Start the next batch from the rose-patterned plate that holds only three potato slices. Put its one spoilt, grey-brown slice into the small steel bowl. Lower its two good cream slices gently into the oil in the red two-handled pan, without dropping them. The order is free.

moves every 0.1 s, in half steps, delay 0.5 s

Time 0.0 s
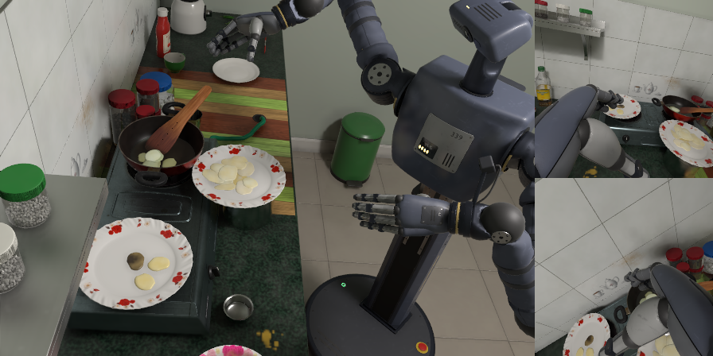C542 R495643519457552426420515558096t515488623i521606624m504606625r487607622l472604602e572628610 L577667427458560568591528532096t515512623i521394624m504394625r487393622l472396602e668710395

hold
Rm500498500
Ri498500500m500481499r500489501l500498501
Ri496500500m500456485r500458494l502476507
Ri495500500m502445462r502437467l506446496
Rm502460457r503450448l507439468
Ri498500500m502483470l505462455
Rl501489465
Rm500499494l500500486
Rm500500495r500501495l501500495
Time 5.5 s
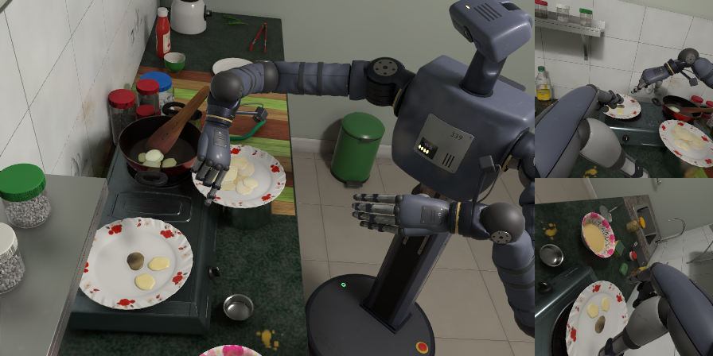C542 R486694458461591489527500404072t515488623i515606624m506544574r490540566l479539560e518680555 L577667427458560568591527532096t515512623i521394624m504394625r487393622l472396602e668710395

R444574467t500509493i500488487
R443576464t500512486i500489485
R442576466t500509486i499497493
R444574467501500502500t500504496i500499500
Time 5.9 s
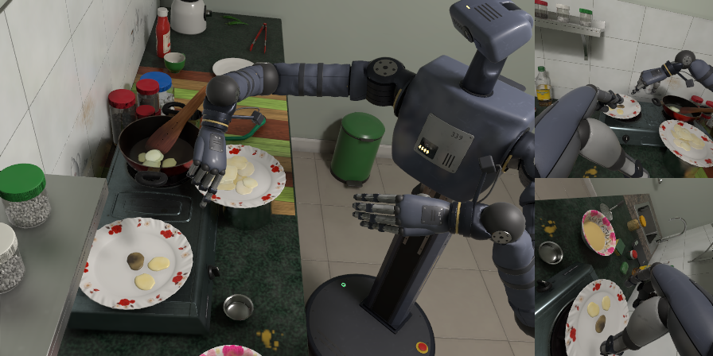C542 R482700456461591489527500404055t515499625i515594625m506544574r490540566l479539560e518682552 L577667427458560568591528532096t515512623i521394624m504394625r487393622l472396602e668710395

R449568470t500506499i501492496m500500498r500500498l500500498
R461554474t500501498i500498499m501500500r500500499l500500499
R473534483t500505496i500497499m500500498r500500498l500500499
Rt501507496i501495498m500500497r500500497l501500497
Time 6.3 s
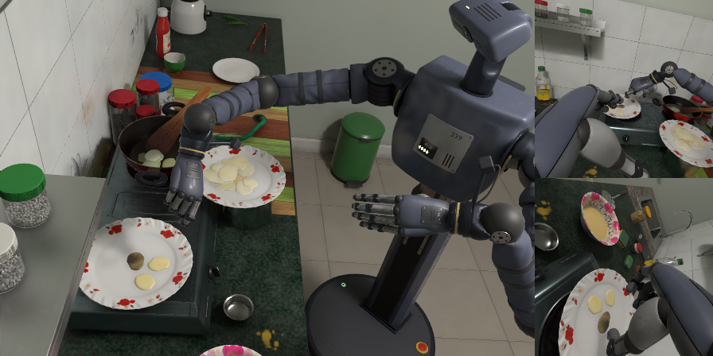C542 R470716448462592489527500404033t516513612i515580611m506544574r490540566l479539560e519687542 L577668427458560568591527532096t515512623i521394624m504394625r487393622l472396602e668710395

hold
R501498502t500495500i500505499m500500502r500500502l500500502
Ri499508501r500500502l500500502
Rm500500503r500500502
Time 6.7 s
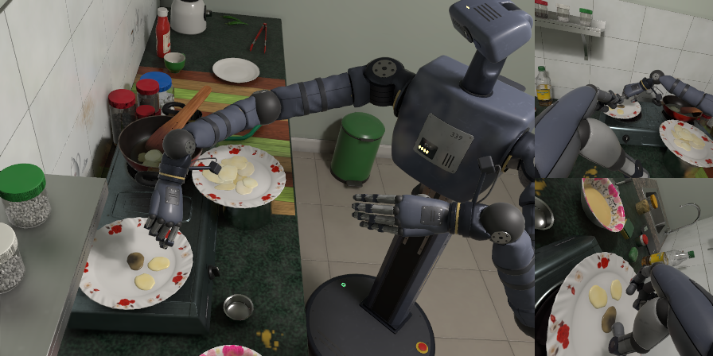C542 R461728443461592490528501404028t516517609i516577611m507544573r490540565l479539559e520690531 L577668427458560568591527532096t515512623i521394624m504394625r487393622l472396602e668710395

R500502498t499496502i499504503r500500501l500500501
R501512494500494500500t499497503
R505526489500488500500
R506540483499482498500t500499501
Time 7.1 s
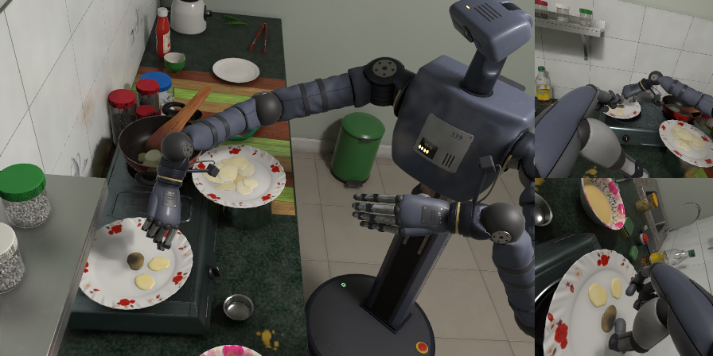C542 R461728443461591489527501404028t516517608i516577609m506544573r490540565l479539559e520690531 L577667427458560568591527532096t515512623i521394624m504394625r487393622l472396602e668710395

R505546481499478498500
R504546482500482500500
R505538489500490502500
R503522497500496500500
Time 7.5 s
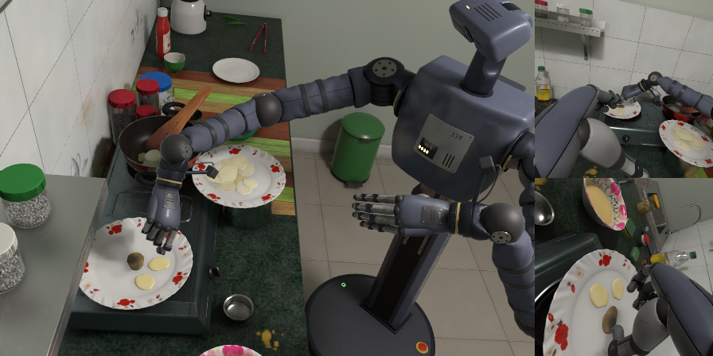C542 R461731442461591488531501405035t515513611i515581612m506544574r490540566l479539559e521691529 L577667427458560568591527532096t515512623i521394624m504394625r487393622l472396602e668710395

hold
R500498500
hold
hold
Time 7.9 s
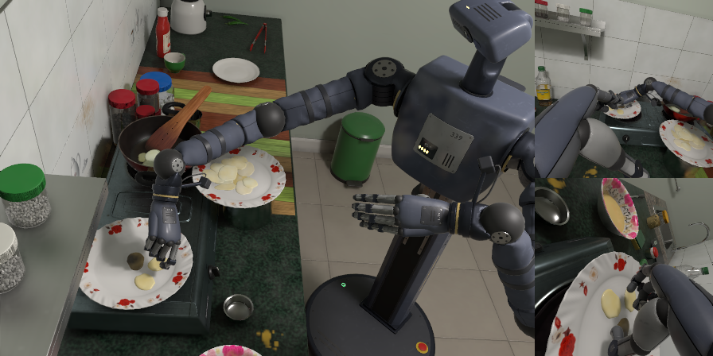C542 R462740438464591483543500410035t515513611i515581612m506544574r490540566l479539559e523693521 L577668427458560568591527532096t515512623i521394624m504394625r487393622l472396602e668710395

R499504498500500502500
R497506495
R495508495
R494506492
R496508493
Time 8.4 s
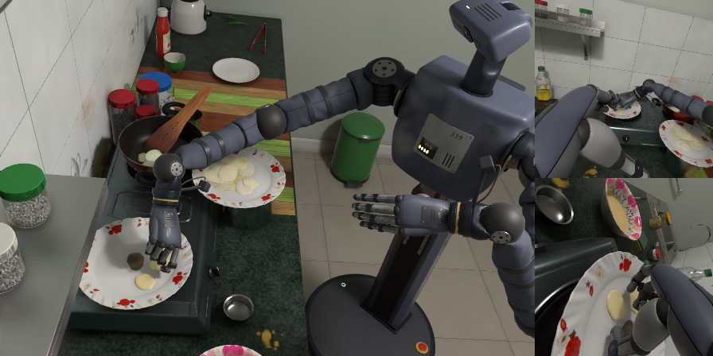C542 R462741438464592482543500410035t515513611i515581612m506544574r490540566l479539559e524693520 L577668427458560568591527532096t515512623i521394624m504394625r487393622l472396602e668710395

R496506493
R495506495
R495508495
R495510495
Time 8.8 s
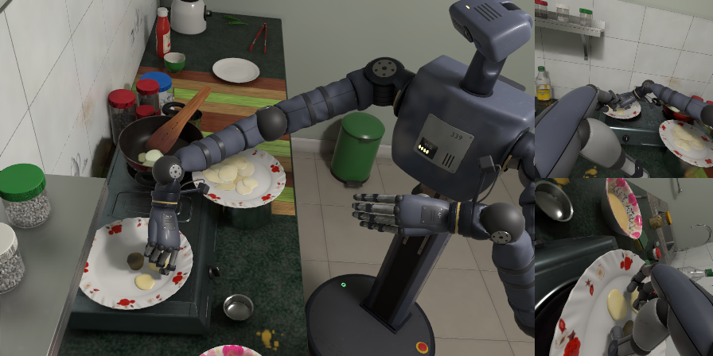C542 R461743437463591482543500410035t515513611i515581612m506544574r490540566l479539559e524692517 L577667427458560568591527532096t515512623i521394624m504394625r487393622l472396602e668710395

R501500502
hold
hold
hold
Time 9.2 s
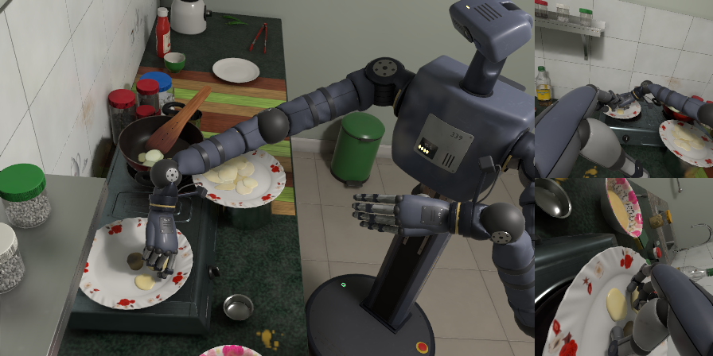C542 R460744435463591482543500410035t515512611i515581612m506544574r490540566l479539559e525691514 L577667427458560568591527532096t515512623i521394624m504394625r487393622l472396602e668710395

hold
hold
R500504500t501505496i501495496
R500506502
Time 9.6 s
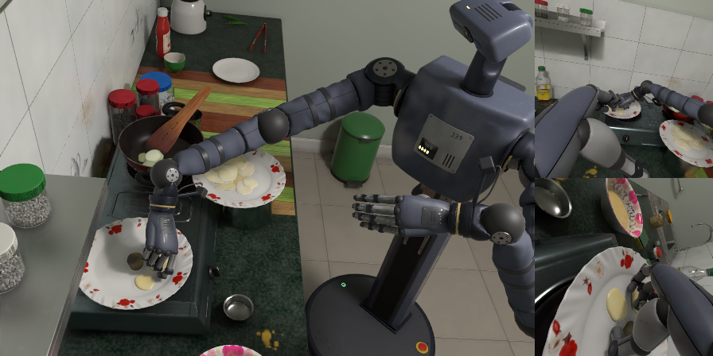C542 R460744436463591482543500410035t515513611i515581612m506544574r490540566l479539559e525691514 L577668427458560568591527532096t515512623i521394624m504394625r487393622l472396602e668710395

R500506500i501496497
R500504500t501503498i501497499
Rt501505499i501495500
hold
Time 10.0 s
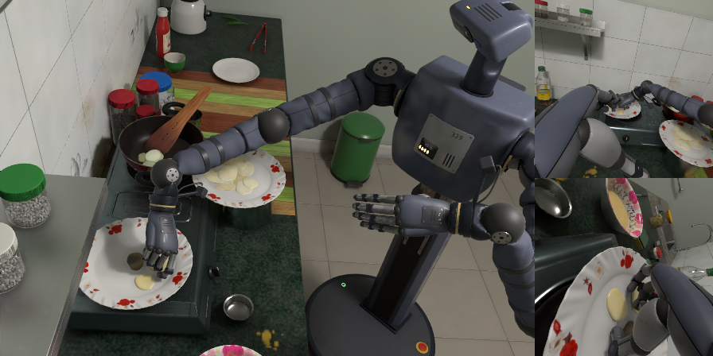C542 R461744436463591482543500410033t515514610i515580611m506544574r490540566l479539559e525691514 L577667427458560568591527532096t515512623i521394624m504394625r487393622l472396602e668710395

Ri500495500
Rt500499500i500498500
Rm500500499
Rt500502500i501497499m500500497r500500498l500501498
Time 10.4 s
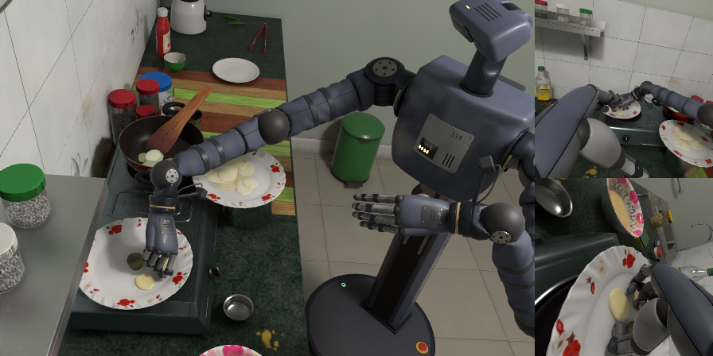C542 R461745436463591482543500410024t516519606i517574607m506544574r490540566l479539559e525691514 L577667427458560568591527532096t515512623i521394624m504394625r487393622l472396602e668710395

Rr500500497l501500497
Rt500504499i500496499m500500497l501500497
Ri500495499m500500497r500500497l501500498
Rm500500497r500500497l500500498
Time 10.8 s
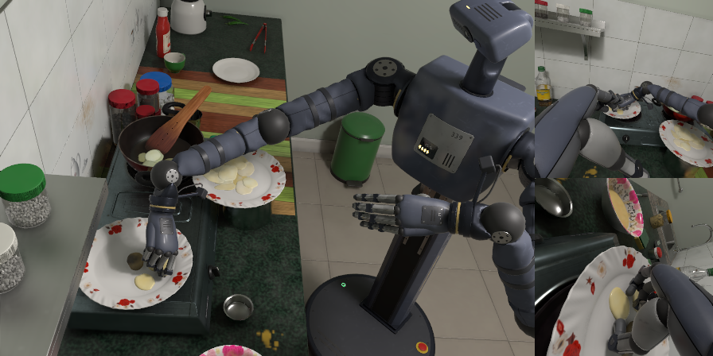C542 R461745436463591482543500410022t516520606i517572607m506544574r490540566l479539559e525691514 L577667427458560568591527532096t515512623i521394624m504394625r487393622l472396602e668710395

Rt501504499i501494499m500500497l500500498
Rm500500497r500500497l500500498
hold
R500498500t500504499m500500497r500501498l500501498
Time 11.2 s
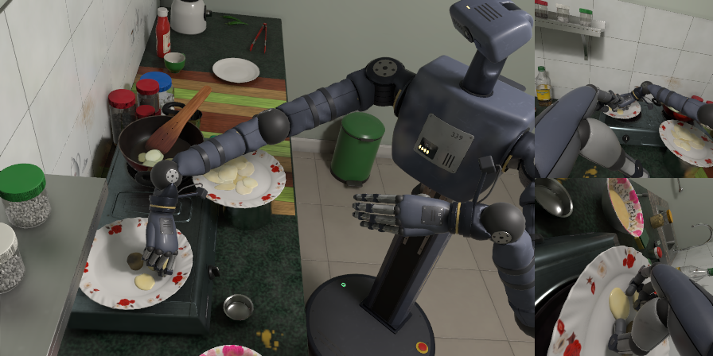C542 R461745436463591482543500410021t516521606i517571607m506544569r491540562l479539556e525691514 L577667427458560568591527532096t515512623i521394624m504394625r487393622l472396602e668710395

R500482500
R500462502t500503499i501496499m500501498r499501498
R499442512497502503500t499501499i500497499m500501500r499501499l500501499
R500432527493506504500t500501499m500500502r499501501l500501501
R500436551488512506500r500501502l500500502
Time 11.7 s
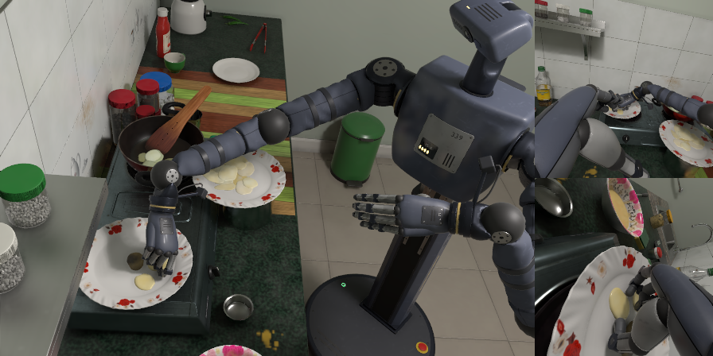C542 R461745436463591482543500410021t517522606i517571608m506544566r491540559l479539554e525691514 L577667427458560568591527532096t515512623i521394624m504394625r487393622l472396602e668710395

R502442572484516509500t500502500m500500502
R503446587481518510500t500502499i501496498
R505446594479520510500t500503499m500500499r500500499l501500499e505502639
R505452595482522506500i501495498e511484632
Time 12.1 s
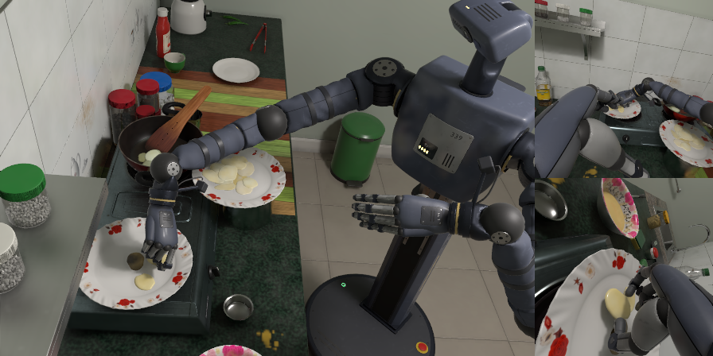C542 R460736437462590482542500409021t517522606i517571608m506545564r490541557l478541552e522691523 L577668427458560568591527532096t515512623i521394624m504394625r487393622l472396602e668710395

R504460597485522501500t499504499m500500498r500501498l500501498e518476619
R503470601489522495500m500501498r500501498
R501480603492522490500l500501498
R498490604497520485500
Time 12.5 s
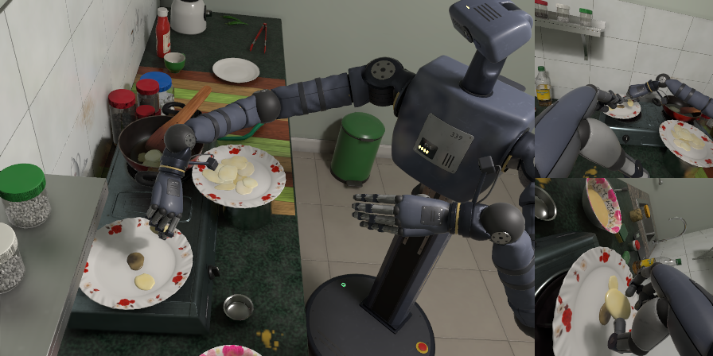C542 R460723453453585477531491405021t517522607i517571608m506544567r490542559l478541554e521694551 L577667427458560568591527532096t515512623i521394624m504394625r487393622l472396602e668710395

R498494606498520481500
R498500606501522478500
R498506606502522474500t500502498i500497499
R498508606504520474500t500503498i500496499l500500501
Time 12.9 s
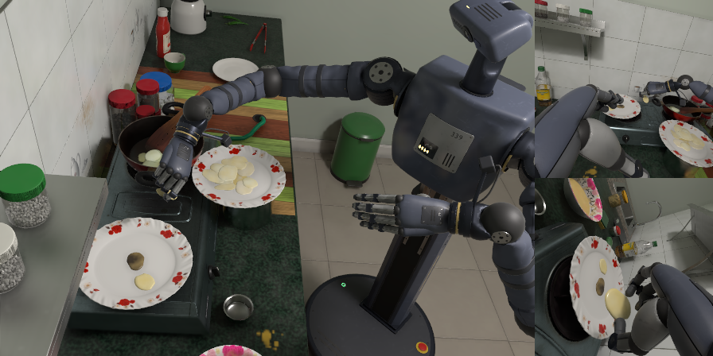C542 R461715475449583477514481403021t517522607i517571607m506545564r490543557l478541552e526687575 L577667427458560568591527532096t515512623i521394624m504394625r487393622l472396602e668710395

R496510606504520474500t500501499i500498500m500499501r500500501l500499502
R496512604504520472500m500499502r500499502
R497510600502520474500m500499503r500499502l501499502
R497508583503516478500i501497499r500499502
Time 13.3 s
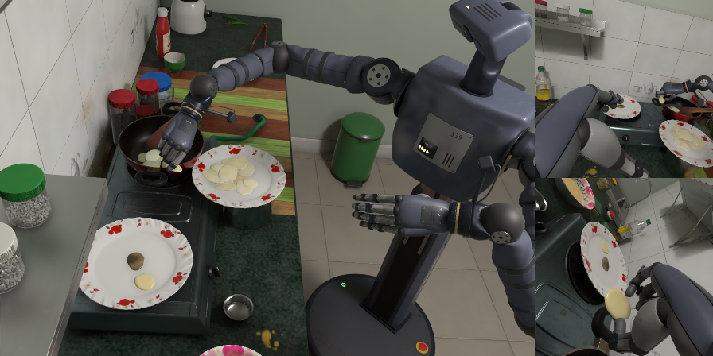C542 R461715498458589484496480402021t516522607i517570607m506545564r490543557l478542551e532676591 L577667427458560568591527532096t515512623i521394624m504394625r487393622l472396602e668710395

R498506561502512484500m500500502l501500502
R500504535502506490500
hold
hold
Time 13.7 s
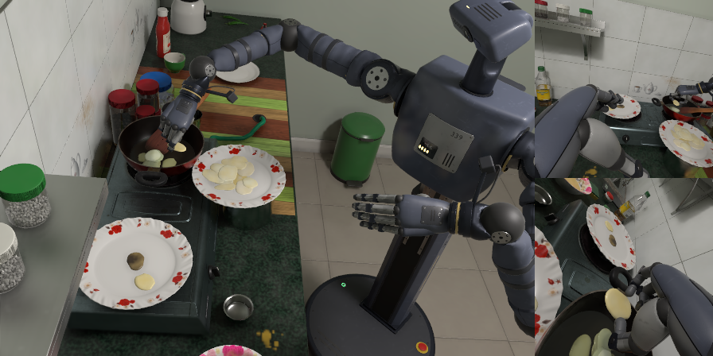C542 R461717521475596491478485404020t517522606i517571608m506544565r490542558l478541553e538662598 L577667427458560568591527532096t515512623i521394624m504394625r487393622l472396602e668710395

hold
hold
hold
R498514500499506494500
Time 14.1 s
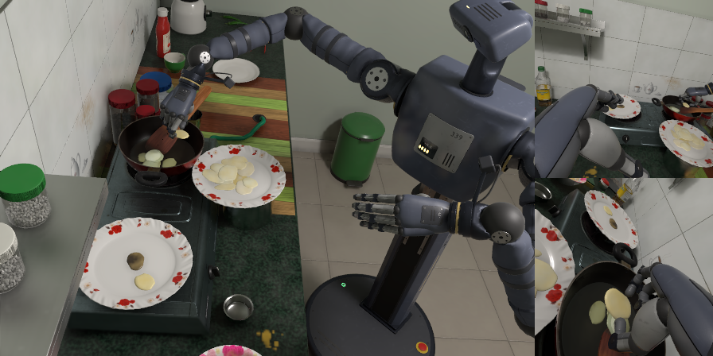C542 R461718532484598493469488406021t517522606i517571608m506544567r490541560l479541555e540658600 L577667427458560568591527532096t515512623i521394624m504394625r487393622l472396602e668710395

R499530498501510488500
R497540497502512484500
R494542499502514482500
R496544499503516480500
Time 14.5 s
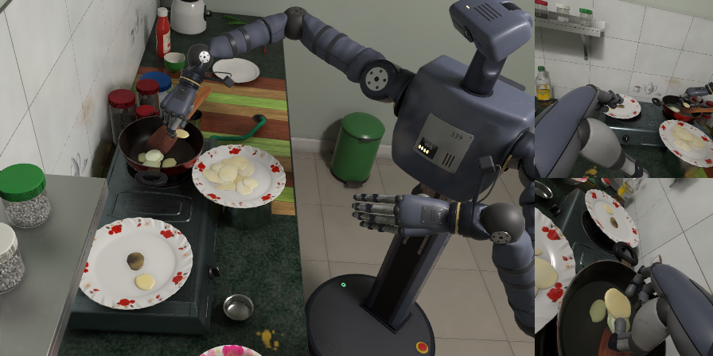C542 R461718532484598493469489406021t517522606i517571608m506544567r490541560l479541555e540659600 L577667427458560568591527532096t515512623i521394624m504394625r487393622l472396602e668710395

R499544498502516482500
R499544498501512486500
R498546500502508490500
R498540500501504494500
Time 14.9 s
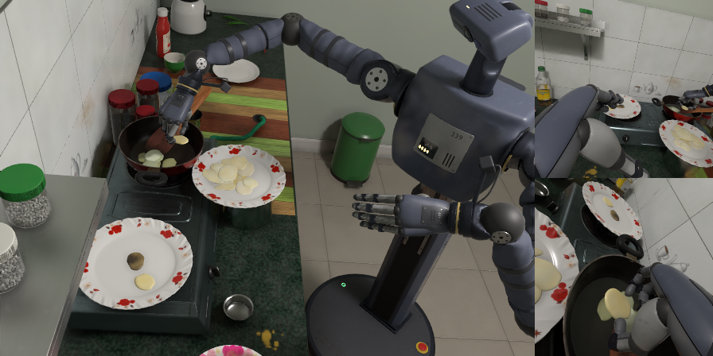C542 R461726532494600495460493409021t517522606i517571608m506544567r490541560l479541555e537665597 L577668427458560568591527532096t515512623i521394624m504394625r487393622l472396602e668710395

R500532500
R500516500
hold
hold
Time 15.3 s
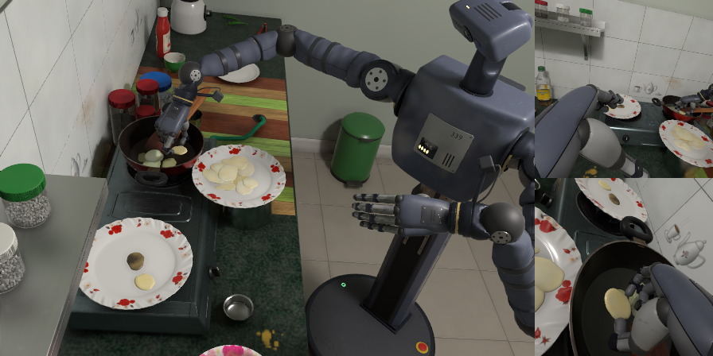C542 R461736532505600496451499413021t517522606i517571608m506544567r490541560l479541555e535673594 L577667427458560568591527532096t515512623i521394624m504394625r487393622l472396602e668710395

hold
hold
R500498500i500499500
R500496500t500499500i500501500
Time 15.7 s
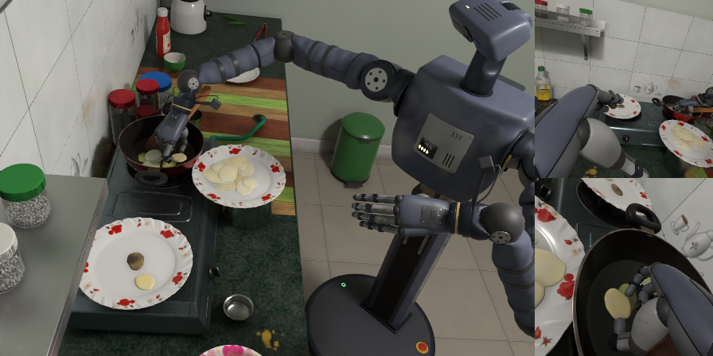C542 R461740532506600497451500413021t517522606i517571608m506544567r490541560l479541555e534675593 L577667427458560568591527532096t515512623i521394624m504394625r487393622l472396602e668710395

Rt500497500i500502500
R500496500t499496500i499504500
R500494500t499496500i499505499m500500503r500500502l500500502
R502480500498502501500m500499504r500500503l500499503
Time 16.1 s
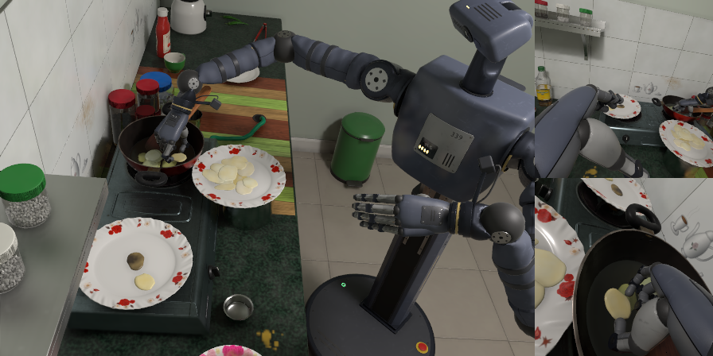C542 R461740532506600497451500413021t517522606i517571608m506544567r490541560l479541555e534675593 L577668427458560568591527532096t515512623i521394624m504394625r487393622l472396602e668710395

R502460500496506501500t500499500m500500505r500500503l500498503
R501436502493508503500l500499503
R502418499491512504500m500500502r500500502
R499412485487516505500m500500501
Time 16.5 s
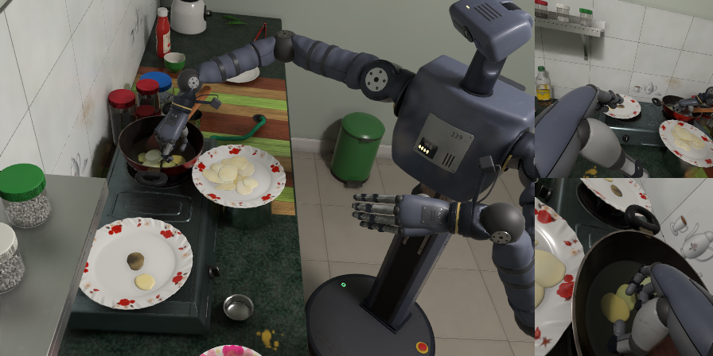C542 R461739532506600497451500413026t516518606i516575608m506544568r490541560l479541555e534674593 L577667427458560568591527532096t515512623i521394624m504394625r487393622l472396602e668710395

R497418469484518507500m500500501r500500502
R493440441482522508500r500499501
R490462418480526508500r500499501
R490478403478526507500
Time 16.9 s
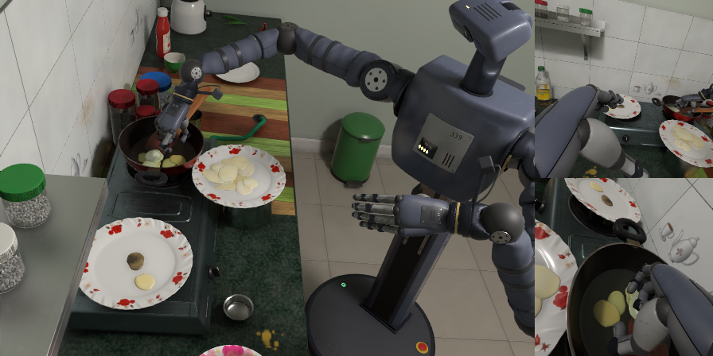C542 R461727531504600492446495416028t516517606i516577607m506544573r490541564l478539559e537666597 L577668427458560568591527532096t515512623i521394624m504394625r487393622l472396602e668710395

R488484401477526509500
R489488399480526508500
R489492399480526506500e470570450
R486500400482526500500e470574436
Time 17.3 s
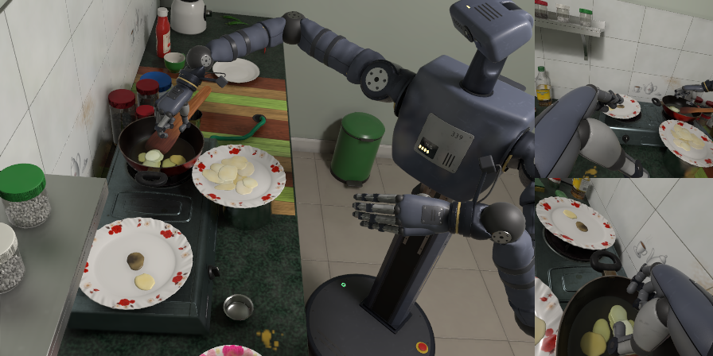C542 R459713519496598479434481428028t516517606i516577607m506544574r490540566l478539559e537664598 L577667427458560568591528532096t515512623i521394624m504394625r487393622l472396602e668710395

R486510400484524496500e471574423
R487524405488522491500
R486532409491522488500
R487542413491520484500
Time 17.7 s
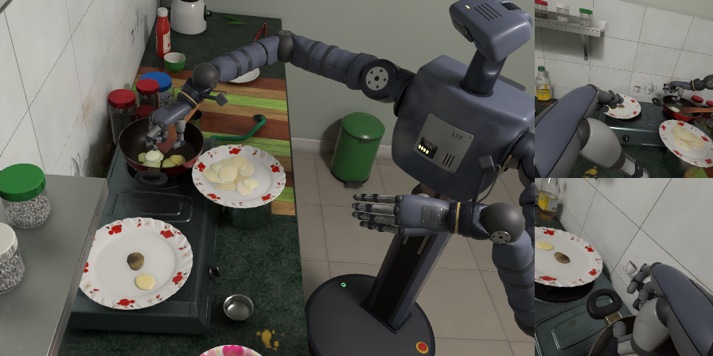C542 R456710497486593466423468445028t516517606i516577607m506544574r490540566l478539559e532678590 L577667427458560568591527532096t515512623i521394624m504394625r487393622l472396602e668710395

R486548417492518480500
R487554423495516476500
R488558425496514474500
R488560429496512472500
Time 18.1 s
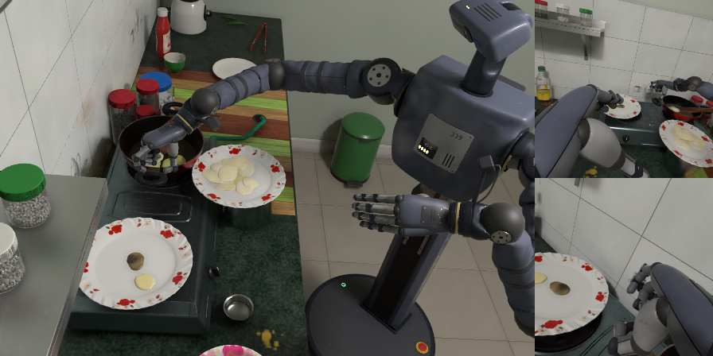C542 R453714476486590459413469462028t516517606i516577607m506544574r490540566l478539559e526693571 L577668427458560568591527532096t515512623i521394624m504394625r487393622l472396602e668710395

R488558436498510475500
R489548448499510479500
R493536461497508485500
R496520481498504491500
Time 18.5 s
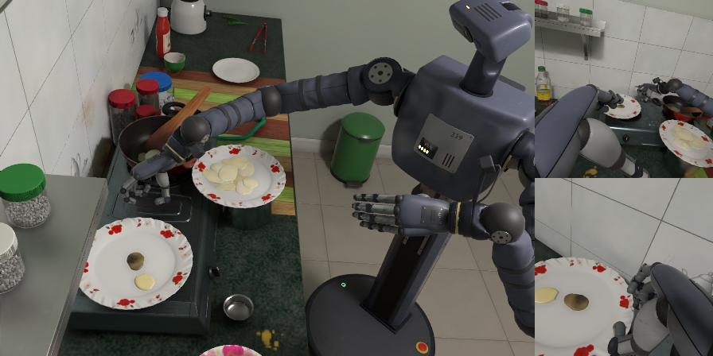C542 R451725459496590456405483474028t516517606i516577607m506544574r490540566l478539559e524701550 L577668427458560568591527532096t515512623i521394624m504394625r487393622l472396602e668710395

hold
hold
hold
R502510484502506500500t500497502i500502502
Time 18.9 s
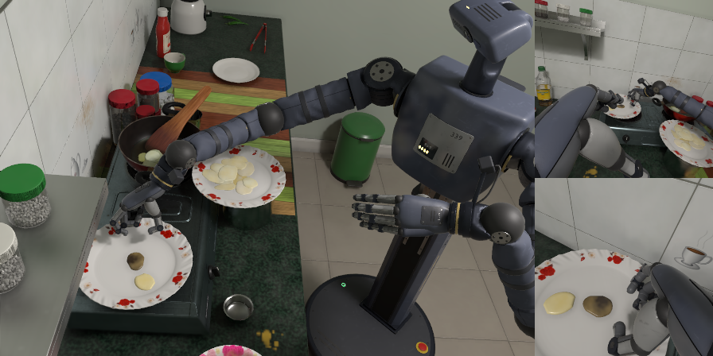C542 R449736447508588454402499481028t516517606i516577607m506544574r490540566l478539559e524701533 L577668427458560568591527532096t515512623i521394624m504394625r487393622l472396602e668710395

R501520467502510500500
R501526459501510502500
R500528465501510502500
R501528478500508500500
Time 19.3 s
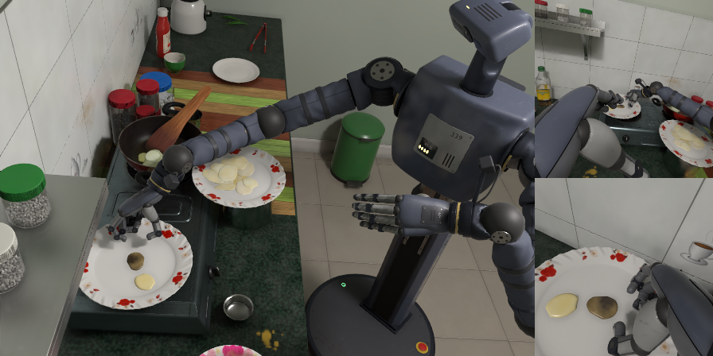C542 R449736446509588453402500481028t516517606i516577607m506544574r490540566l478539559e524701532 L577667427458560568591527532096t515512623i521394624m504394625r487393622l472396602e668710395

R502522492
R500512500i499500500
hold
Rt499500500
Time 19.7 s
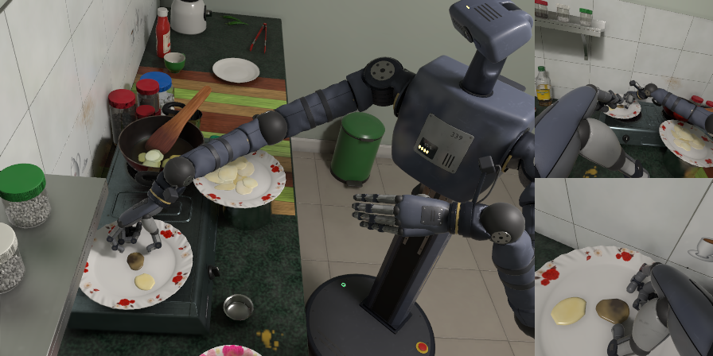C542 R449742439505589454401500488032t516514608i516579609m506544574r490540566l478539559e526701523 L577668427458560568591527532096t515512623i521394624m504394625r487393622l472396602e668710395

R500504500
Rt500504498i501497498
Rt500505498i501496498
Ri501496499
